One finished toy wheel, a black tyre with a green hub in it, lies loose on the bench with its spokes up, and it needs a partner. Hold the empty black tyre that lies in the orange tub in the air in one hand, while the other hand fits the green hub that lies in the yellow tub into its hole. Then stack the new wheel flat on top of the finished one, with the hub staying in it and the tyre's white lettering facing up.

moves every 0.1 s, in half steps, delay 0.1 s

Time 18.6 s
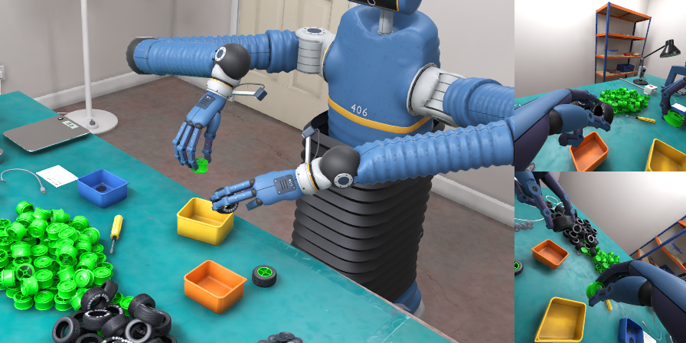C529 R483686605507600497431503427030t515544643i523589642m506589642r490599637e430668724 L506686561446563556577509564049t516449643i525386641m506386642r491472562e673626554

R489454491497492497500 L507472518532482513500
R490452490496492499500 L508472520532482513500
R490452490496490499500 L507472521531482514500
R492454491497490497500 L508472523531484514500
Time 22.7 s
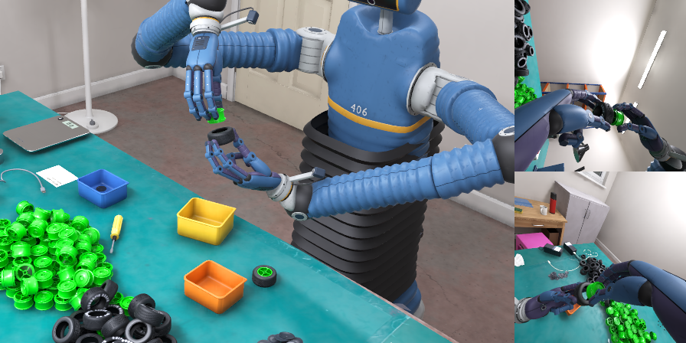C529 R490645580527596490471499404030t515544643i523589642m506589642r490599637e437657705 L500658578450420534566491575049t515449643i526386641m506386642r491472562e641642547

R506510500
R504508501
R501506501
R501504501
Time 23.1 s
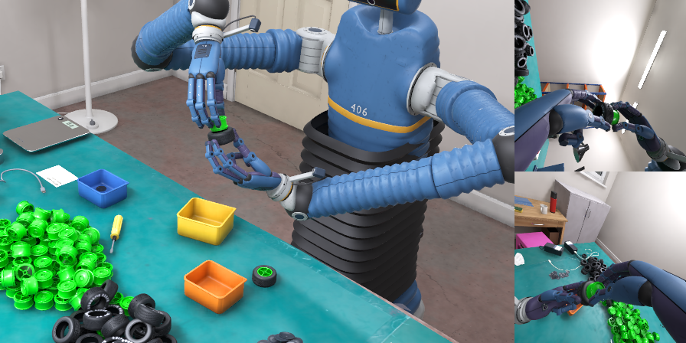C529 R491648580527596490471498404030t515544643i523589642m506589642r490599637e437658705 L500658578450420534566491575049t515449643i526386641m506386642r491472562e641642547

hold
hold
hold
R499490504501498496500 L499492504501500504500
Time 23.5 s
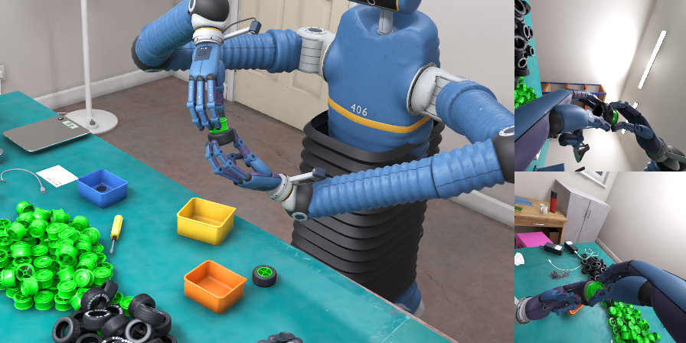C529 R491649579527596490471498404030t515544643i523589642m506589642r490599637e437659705 L500658578450420534566491575049t515449643i526386641m506386642r491472562e641642547

R496486504504498493500 L497492506504500504500
hold
hold
R503498503
